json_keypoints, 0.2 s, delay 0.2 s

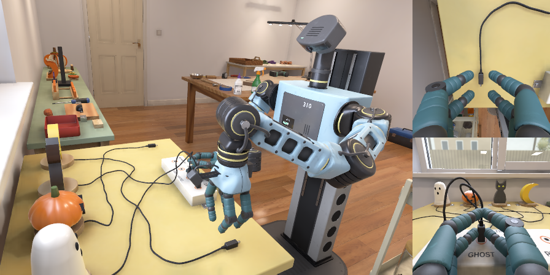R 557 34 820, 100 0 6, 0 -100 1, 0, tips 19 -3 130, 19 6 132, -19 11 130, -19 -11 130. L 602 297 834, 1 0 -100, 0 -100 0, 22, tips 19 19 131, 19 -19 131, -19 -19 131, -19 19 131. Base. Camera 871 679 1187, -45 -82 -35, -89 46 7
{"right": {"points": [437.1, 33.8, 812.3, 556.9, 44.0, 819.8, 556.9, 24.0, 820.0], "thumb": [18.8, -2.7, 129.9], "index": [18.6, 5.7, 132.2], "middle": [-18.6, 10.8, 130.4], "ring": [-18.6, -10.8, 130.5]}, "left": {"points": [601.4, 296.6, 953.8, 602.1, 275.8, 833.8, 602.1, 317.8, 833.9], "thumb": [18.8, 19.0, 131.4], "index": [18.6, -19.3, 131.1], "middle": [-18.6, -19.1, 130.8], "ring": [-18.6, 19.2, 131.2]}, "base": [0.0, 0.0, 0.000]}

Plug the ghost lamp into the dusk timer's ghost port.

{"right": {"points": [437.7, 33.6, 813.5, 557.4, 43.7, 821.2, 557.5, 23.7, 821.5], "thumb": [18.8, 12.3, 118.9], "index": [18.6, -24.3, 108.2], "middle": [-18.6, -19.2, 110.4], "ring": [-18.6, 19.2, 110.5]}, "left": {"points": [600.4, 296.7, 933.1, 601.1, 275.9, 813.1, 601.1, 317.9, 813.2], "thumb": [18.8, 19.7, 131.5], "index": [18.6, -19.2, 131.2], "middle": [-18.6, -19.8, 130.7], "ring": [-18.6, 19.9, 131.0]}, "base": [0.1, 0.0, 0.000]}
